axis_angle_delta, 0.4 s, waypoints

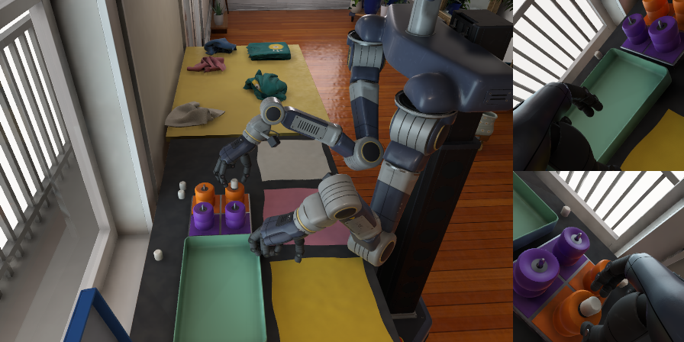R 495 10 109, 3 4 -100, 97 24 4, 41, tips 15 19 124, 24 75 125, 6 74 125, -10 41 66, -22 39 59. L 398 339 153, 0 0 -100, -94 35 0, 75, tips 14 -2 124, 24 -91 126, 6 -92 125, -10 -40 66, -21 -39 60. Base. Camera 484 958 848, -5 -80 -60, -100 6 0

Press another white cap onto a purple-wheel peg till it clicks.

right position: 0.9 -0.5 3.0; rotation: -0.74 0.63 -0.22 2.4; gripper: 4.1; thumb: 0.0 -0.1 0.0; index: 0.0 0.0 0.0; middle: 0.0 0.0 0.0; ring: 0.0 -0.1 0.0; little: 0.1 0.0 0.0
left position: 0.0 0.0 0.0; gripper: 7.4; thumb: 0.0 0.0 0.0; index: 0.0 0.0 0.0; middle: 0.0 0.0 0.0; ring: 0.0 0.0 0.0; little: 0.0 -0.1 0.0
base: 0.0 0.0 0.0
